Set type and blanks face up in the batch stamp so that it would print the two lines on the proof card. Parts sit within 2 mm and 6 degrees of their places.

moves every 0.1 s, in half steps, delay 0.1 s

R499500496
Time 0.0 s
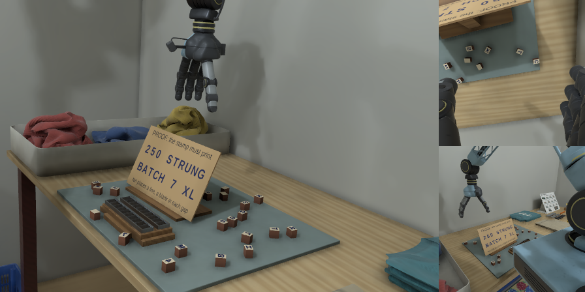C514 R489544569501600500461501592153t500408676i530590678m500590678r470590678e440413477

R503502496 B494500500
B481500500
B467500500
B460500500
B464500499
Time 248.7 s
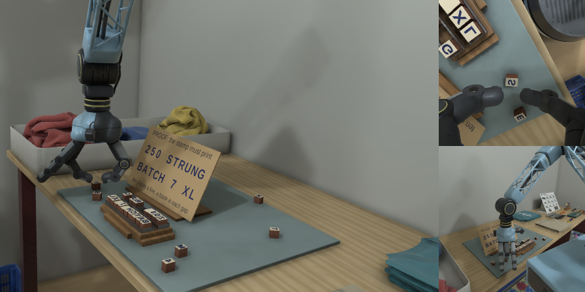C514 R432593521501600499400501498021t500477658i530623659m500521661r470625657e459445432

R502528498e522534582
R504522499
R505516497
hold
R502506498
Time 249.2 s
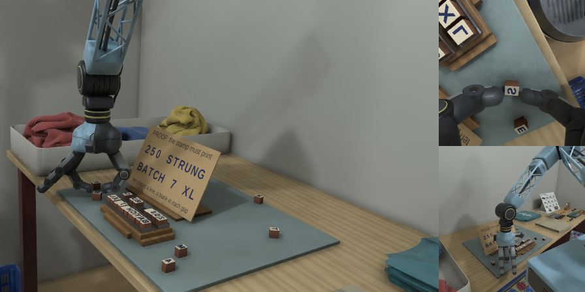C514 R432600521501600499400501498021t500477658i530623659m500521661r470625657e462450434

hold
Rt500503500i500502498m500496499
Rt500505500m500494499
hold
Rt500504500m500496500
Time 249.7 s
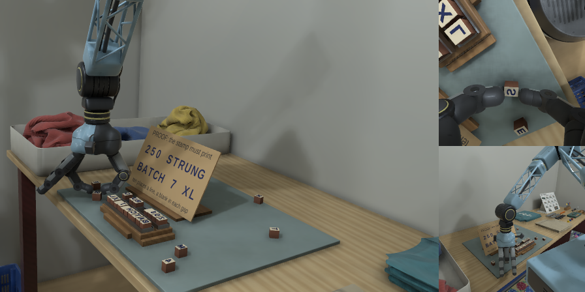C514 R432600521501600499400501498016t500479658i530622659m500518660r470625657e463450435

Rt500499500m500499500
Rt500501498i500501499m500496498r500496503
Ri500496503m500495497r500493506
Rt500503498i500493505m500495498r500492506
Ri500494505r500492506
Ri500497502r500492506
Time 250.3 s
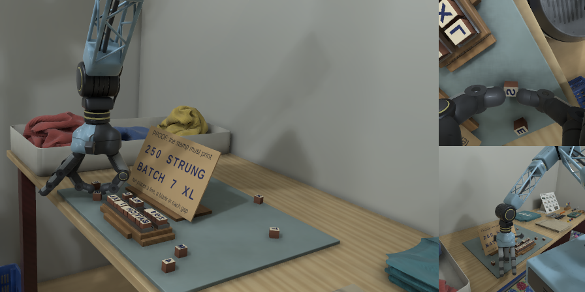C514 R432600521501600499400501498013t500480658i530615665m500516660r470619662e463450435

Rr500492505
Ri500499500r500492505
Ri500496502r500492505
R505498497i500494504r500494504
R505492497i500493504r500494504
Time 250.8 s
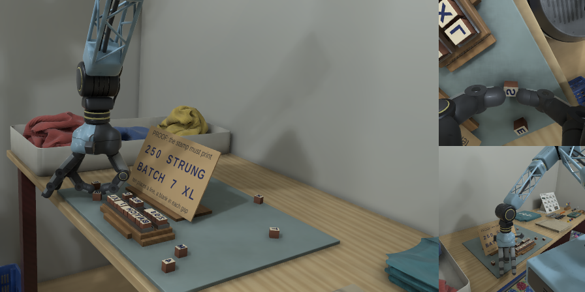C514 R432600521501600499400501498013t500480658i530610668m500516660r470607670e463450435

R505478497
R507460495500498500500
R521444481500488500500i500496502r500498501e485474522
R542436462500472502500e482476487
R565444443500462502500e485484467
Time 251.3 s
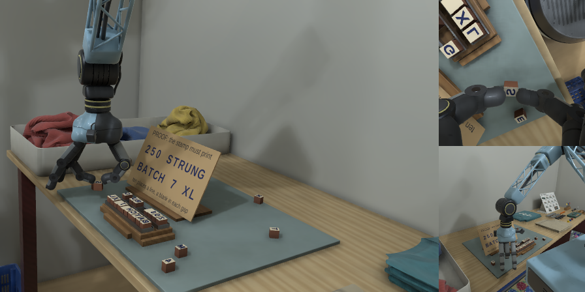C514 R433592520502600499400502494013t500480658i530603672m500516660r470601673e458444429

R579466431500454500500e493502465
R586486424500452500500e503514466
R591500421500452502500e508524471
R591508421500454500500e509526479
R579516433500466500500e514522498
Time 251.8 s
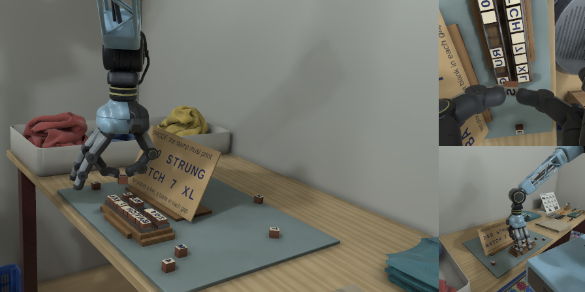C514 R452583502501600500411501455013t500480658i530600674m500516660r470600674e451445401

R561520446498478500500e519516519
R540524466
R521524483
R509518493500500498500
R505512497
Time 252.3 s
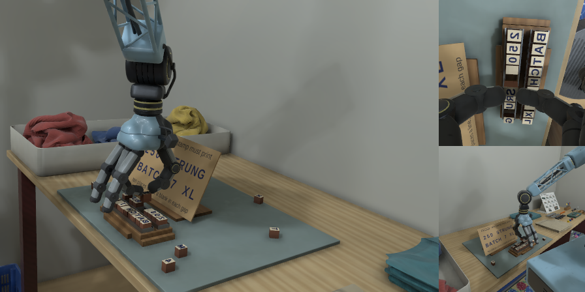C514 R465587490501600500421500439013t500480658i530600674m500516660r470600674e451452389

R502508498
hold
hold
hold
hold
hold
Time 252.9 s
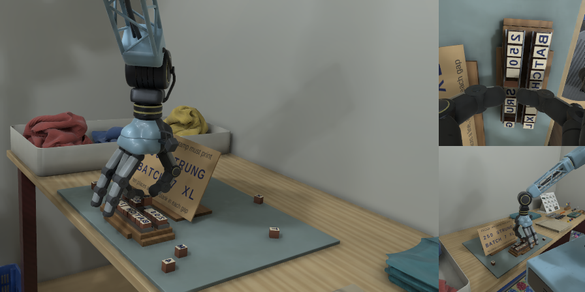C514 R466589490502600500421501439013t500480658i530600674m500516660r470600674e451452390

R500504498
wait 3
R502502498500500502500
R502506498497500504500
R502510498497500504500
R502512498
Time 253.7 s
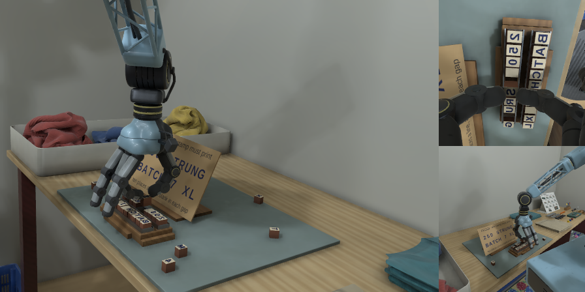C514 R465589490501600499421500439013t500480658i530600674m500516660r470600674e452452390

R503512496
R503512496
R502510498
hold
hold
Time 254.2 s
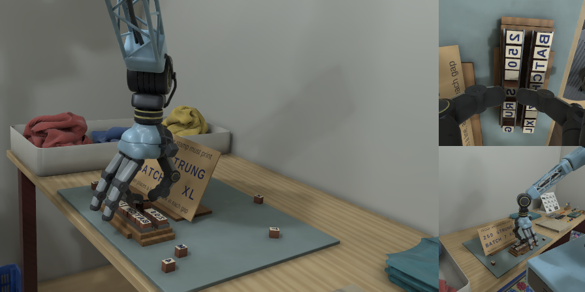C514 R465591490500600499421499439013t500480658i530600674m500516660r470600674e453454391

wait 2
R503504496
R503506496
R502508498
R502510498
R502512498
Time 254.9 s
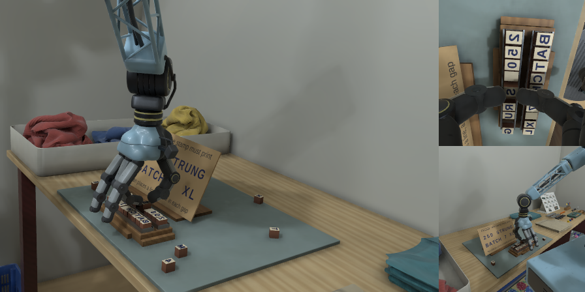C514 R465592490500600499421499439013t500480658i530600674m500516660r470600674e453454392

R502512498
R502510498
R502508498
hold
hold
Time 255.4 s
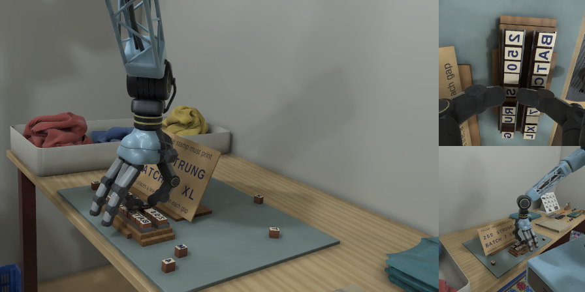C514 R465594490500600499421499439013t500480658i530600674m500516660r470600674e454455392

Rt500503499
Rt500501500m500498499
R502500498t500499500m500501500
R502498498e522492556
R507494497e520490554
R524486489500504500500t500497500i500510494m500505500r500510494e515486551
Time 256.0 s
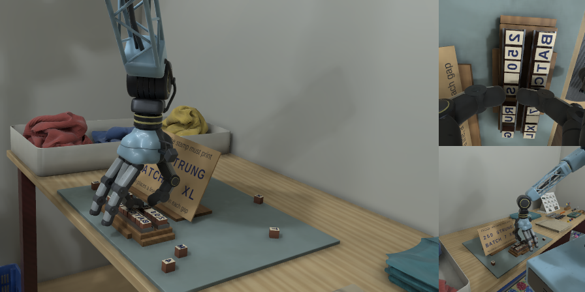C514 R465594490500600499421499439013t500480658i530600674m500516660r470600674e454455392

R545478483500508500500t500498500i500516490r500516490e508480540
R578478465502516500500i500518488r500516490e504486525
R606484451502526500500i500514490m500501500r500514490e509494524
R624496456500532500500i500509493r500510492e523506536
R629508475500536500500i500506495e538516556
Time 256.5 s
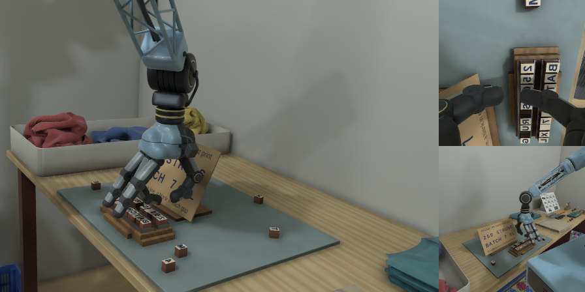C514 R480588483500600499414500449020t500477658i530618662m500521660r470617663e451456385

R630514497500538500500e549520576
R632514512498538498500r500502498e555522589
R633510514498536498500e554522595
R631508514500534498500e550522595
R616506511501528496500e543514591
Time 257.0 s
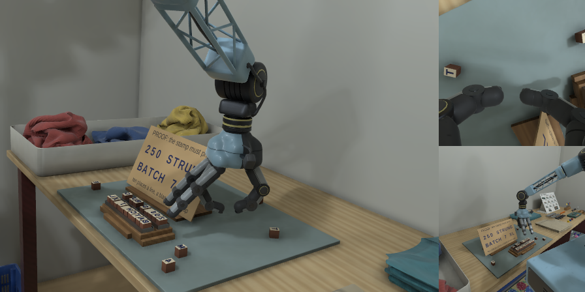C514 R511590481499600499403499478020t500477658i530624657m500521660r470624657e460467391

R593510512499520496500e538512587
R563514513499512496500
R537516512498506498500
R517510507
hold
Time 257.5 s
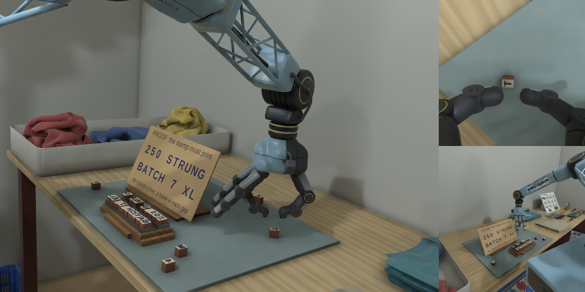C514 R536592485500600499400500498020t500477658i530624657m500520660r470624657e467476401

R502502500500500498500
hold
R500506498
R502516498
R504526501
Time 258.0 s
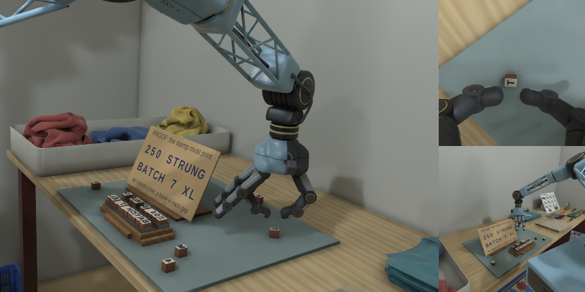C514 R536593485501600499400501498020t500477658i530624657m500520660r470625657e468476401

R504530501
R502528500
R502522498
R502516500
R502510498
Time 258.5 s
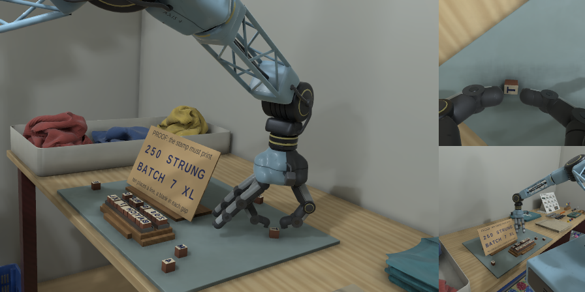C514 R537599485501600499400501498020t500477658i530624657m500520660r470625657e469480402

R500506498
hold
R502504498
Rt500502500m500498500
Rt500505500m500495500
Rm500495500
Rt500504500m500495500
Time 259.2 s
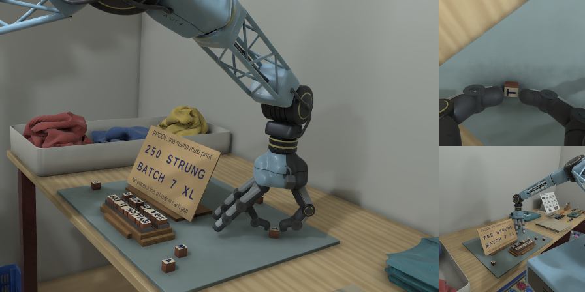C514 R537600485501600499400501498017t500479658i530624657m500519660r470625657e469480403

Rt500504500
Rt500500499i500499501m500497498r500499501
Rt500501498i500494505m500495497r500494505
Ri500493506r500493506
Rt500504498i500492506m500494498r500492506
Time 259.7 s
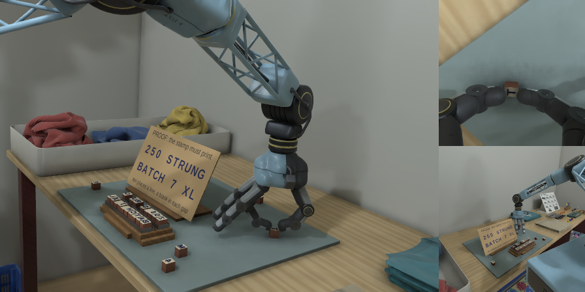C514 R537600485501600499400501498013t500480658i530623659m500516660r470623658e469480403

Ri500492506m500495498r500492506
Ri500492506r500492506
R502502500i500492505r500492505
R502496500i500492505r500492505
R498488498i500494504r500492505e503474535
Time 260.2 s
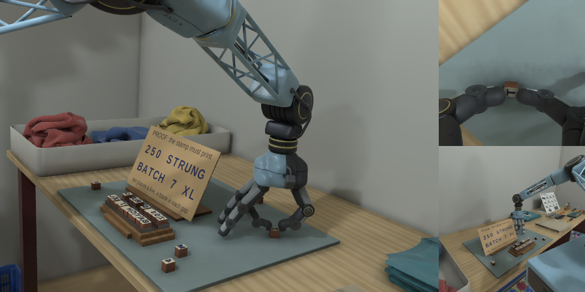C514 R537600485501600499400501498012t500480658i530610668m500516660r470611667e469480403

R482480495500496500500i500493504r500493504
R463476492500492500500i500495502r500494503
R435468488500484500500
R409462484502476502500i500498501r500498501e470422500
R393464482502470502500e466424495
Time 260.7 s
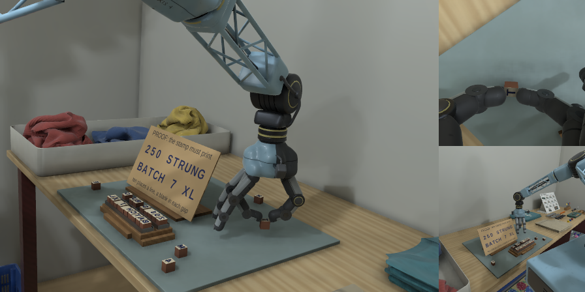C514 R529594484502600499400502492012t500480658i530601673m500516660r470601673e465473398

R387472485500468502500e467428503
R384486491500466502500e474436514
R383496499500464502500e481442521
R382504504499464504500e493452535
R382508517501466504500e502462551
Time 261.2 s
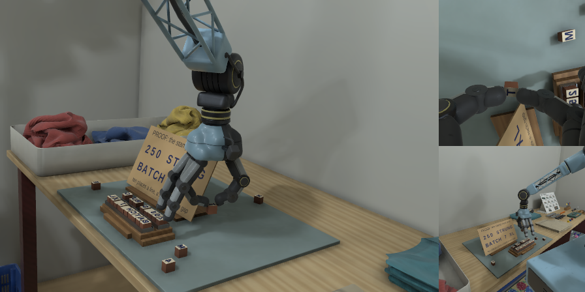C514 R498587482503600499407502462012t500480658i530600674m500516660r470600673e454459387

R390502532501470504500e510462566
R399496541500474502500e520464582
R415496542500482502500
R434500533
R457506520501496504500
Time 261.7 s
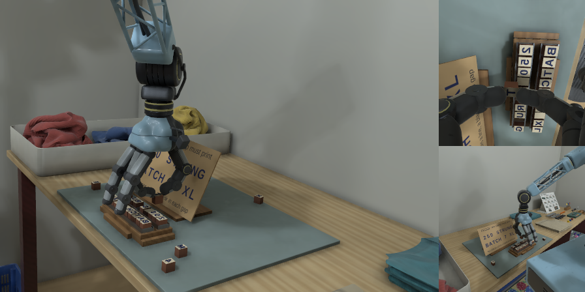C514 R470587490503600500420502440012t500480658i530600674m500516660r470600673e451452390

R476510509
R490512500500500502500
R498510498
R502508500
R504506499
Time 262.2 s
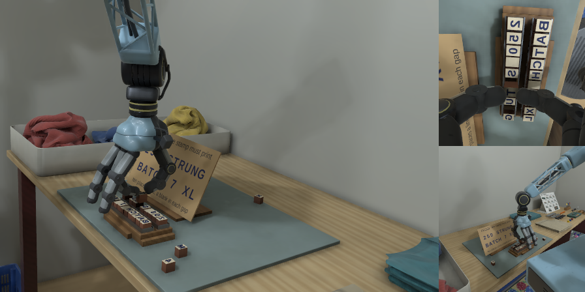C514 R463588493502600500421501439012t500480658i530600674m500516660r470600673e452451393

hold
hold
hold
R502504498
R502506500
R502508500
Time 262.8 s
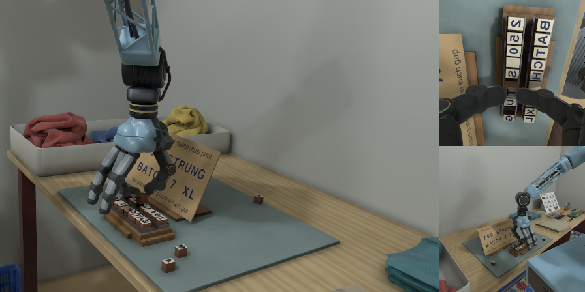C514 R463589493502600500421501439012t500480658i530600674m500516660r470600673e453451393

R502512498
R503514496
R505514497
R504510499
hold
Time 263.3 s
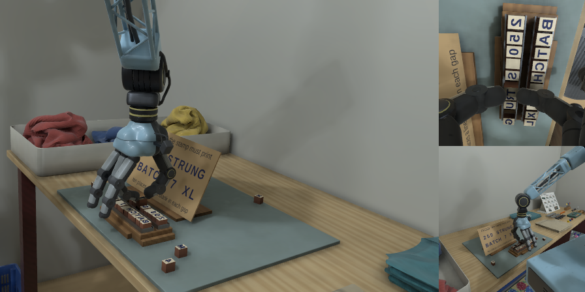C514 R463591493501600500421501439012t500480658i530600674m500516660r470600673e454452394

hold
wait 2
R503504496
R503506496
R502508498
R502510498e527502565
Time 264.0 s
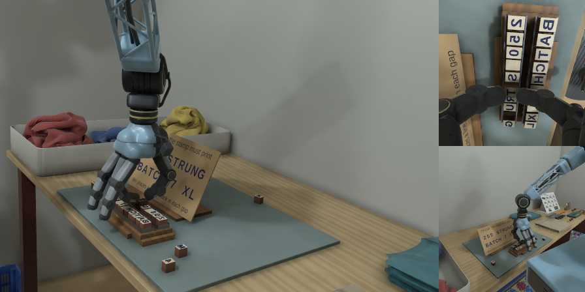C514 R463592493502600500421501439012t500480658i530600674m500516660r470600673e454453395

R502510498e527502565
R502512498e526500567
R502512498e526498569
R502510498e526498567
Re524496566
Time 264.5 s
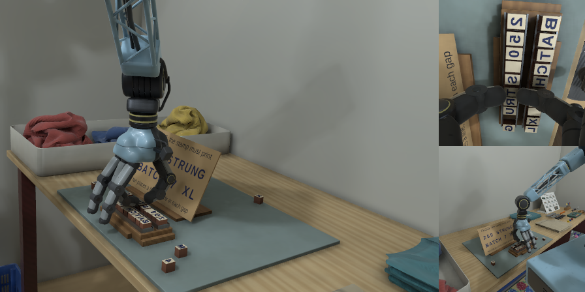C514 R463594494502600500421501439012t500480658i530600674m500516660r470600673e455455395

hold
R500500498500500500500
hold
hold
hold
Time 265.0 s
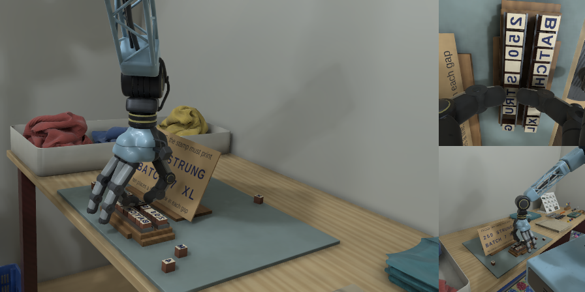C514 R463594493502600500421501439012t500480658i530600674m500516660r470600673e455454395

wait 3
R505502497t500502499m500497499
R505500497t500499500m500500501
R502496498m500501500
R504490501
R509474507500504500500t500497500i500506497m500503499r500506497
R518452517500512500500i500515491m500504500r500514492
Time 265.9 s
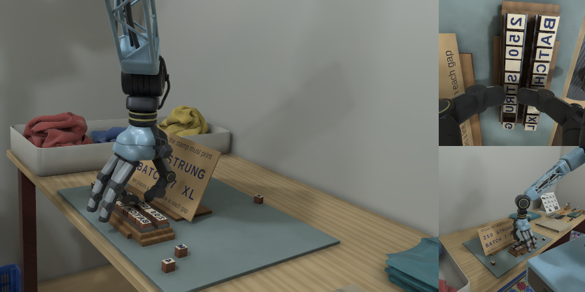C514 R463593494502600500421501439014t500480658i530600674m500516661r470600673e455453395

R528424530500526502500i500516490r500519488e501452575
R541404538500540502500i500515489m500502500r500515489e496446580
R558400547500550502500i500511491r500511492e497444589
R571406551500558502500i500508493r500506495e503452602
R589422554500564502500i500505496r500504497e516466612
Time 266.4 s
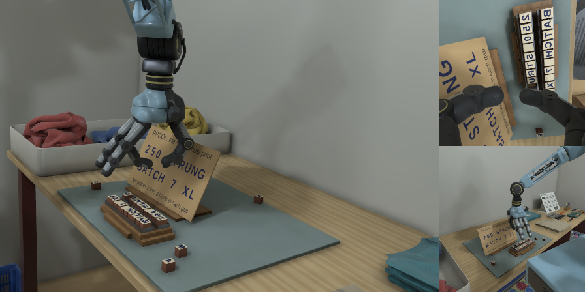C514 R471572502502600499407501463020t500477658i530619661m500520660r470620661e449443399

R603440554500566500500r500502498e527480619
R615458556500566500500i500501499e536496627
R617476558500566500500e541508634
R616502560500562498500r500503497e546524640
R612528559500558498500e552540641
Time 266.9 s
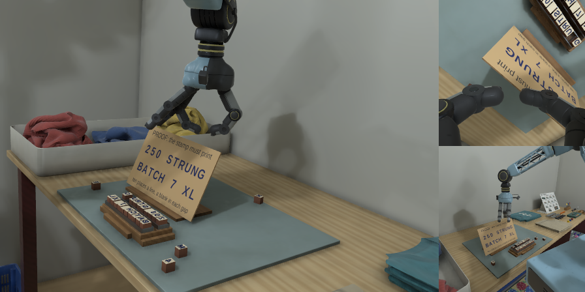C514 R498556517500600499403500523020t500477658i530624657m500520660r470621660e454442414

R601562554500552498500e554556638
R588588548500542498500r500505496e551566633
R573608539501524496500e547578620
R562614532501510496500r500502498e541582607
R550606520
